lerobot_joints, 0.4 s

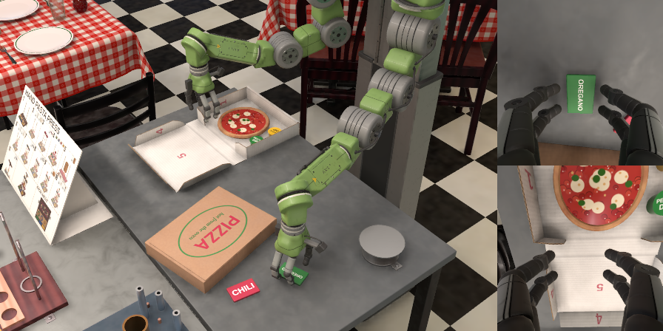R joints 16 -20 83 50 119 149 12, 471 -308 96, 0 0 -100, -1 100 0, 75, tips 18 -45 147, 18 45 147, -18 45 147, -18 -45 147. L joints 17 34 34 25 38 -115 -138, 629 361 25, 0 0 -100, 94 35 -1, 59, tips 19 37 146, 18 -38 146, -18 -38 146, -18 38 146. Torso joints 676. Base. Camera 1311 1177 1241, -44 -64 -63, -81 58 -3
{"right_j1.pos": 16.0, "right_j2.pos": -19.7, "right_j3.pos": 83.0, "right_j4.pos": 49.9, "right_j5.pos": 118.7, "right_j6.pos": 149.4, "right_j7.pos": 11.9, "right_grip.pos": 59, "right_thumb_x.pos": 18.3, "right_thumb_y.pos": -45.3, "right_thumb_z.pos": 146.9, "right_index_x.pos": 18.4, "right_index_y.pos": 45.3, "right_index_z.pos": 146.7, "right_middle_x.pos": -18.4, "right_middle_y.pos": 45.1, "right_middle_z.pos": 146.7, "right_ring_x.pos": -18.4, "right_ring_y.pos": -45.4, "right_ring_z.pos": 146.7, "left_j1.pos": 16.7, "left_j2.pos": 34.5, "left_j3.pos": 34.3, "left_j4.pos": 24.6, "left_j5.pos": 38.0, "left_j6.pos": -114.5, "left_j7.pos": -138.3, "left_grip.pos": 47, "left_thumb_x.pos": 18.7, "left_thumb_y.pos": 37.2, "left_thumb_z.pos": 146.0, "left_index_x.pos": 18.4, "left_index_y.pos": -37.9, "left_index_z.pos": 146.1, "left_middle_x.pos": -18.4, "left_middle_y.pos": -37.8, "left_middle_z.pos": 146.3, "left_ring_x.pos": -18.4, "left_ring_y.pos": 37.9, "left_ring_z.pos": 146.3, "t1.pos": 676.1, "forward.pos": 0.0, "left.pos": 0.0, "turn_left.pos": 0.0}

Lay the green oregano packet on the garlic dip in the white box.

{"right_j1.pos": 16.0, "right_j2.pos": -19.7, "right_j3.pos": 83.0, "right_j4.pos": 50.0, "right_j5.pos": 118.7, "right_j6.pos": 149.4, "right_j7.pos": 11.9, "right_grip.pos": 59, "right_thumb_x.pos": 18.3, "right_thumb_y.pos": -45.1, "right_thumb_z.pos": 146.9, "right_index_x.pos": 18.4, "right_index_y.pos": 45.7, "right_index_z.pos": 146.7, "right_middle_x.pos": -18.4, "right_middle_y.pos": 45.0, "right_middle_z.pos": 146.7, "right_ring_x.pos": -18.4, "right_ring_y.pos": -45.7, "right_ring_z.pos": 146.7, "left_j1.pos": 16.7, "left_j2.pos": 34.6, "left_j3.pos": 32.7, "left_j4.pos": 24.9, "left_j5.pos": 37.0, "left_j6.pos": -112.5, "left_j7.pos": -139.4, "left_grip.pos": 36, "left_thumb_x.pos": 18.7, "left_thumb_y.pos": 30.4, "left_thumb_z.pos": 146.0, "left_index_x.pos": 18.4, "left_index_y.pos": -31.4, "left_index_z.pos": 146.1, "left_middle_x.pos": -18.4, "left_middle_y.pos": -29.9, "left_middle_z.pos": 146.3, "left_ring_x.pos": -18.4, "left_ring_y.pos": 30.0, "left_ring_z.pos": 146.3, "t1.pos": 676.1, "forward.pos": 0.1, "left.pos": -0.1, "turn_left.pos": 0.0}
